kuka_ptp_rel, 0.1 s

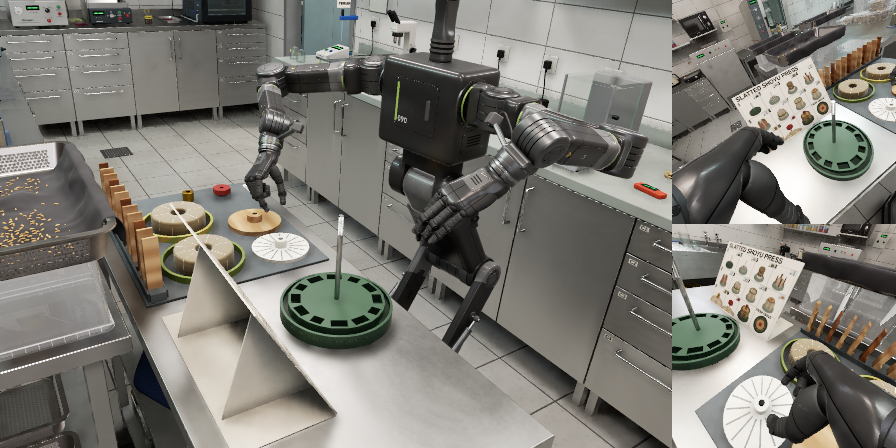R joints 78 53 -93 114 58 -41 68, 458 -101 127, -10 41 -90, 97 22 -1, 29, tips 15 16 124, 15 75 125, 6 44 73, -10 40 65, -21 39 59. L joints 89 84 -75 88 113 -71 -9, 437 448 288, -9 -29 -95, -95 30 0, 96, tips 15 12 123, 21 -106 124, 4 -106 125, -13 -107 122, -28 -104 102. Torso joints 373. Base. Camera 1183 1021 741, -57 -69 -45, -78 62 5

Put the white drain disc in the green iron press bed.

R: PTP_REL {A1 -1.65, A2 -1.35, A3 0.06, A4 -1.26, A5 -1.21, A6 1.30, A7 0.49}
R: GRIP(33.7)
L: PTP_REL {A1 -0.19, A2 -1.52, A3 0.82, A4 -7.82, A5 2.26, A6 -4.84, A7 -6.04}
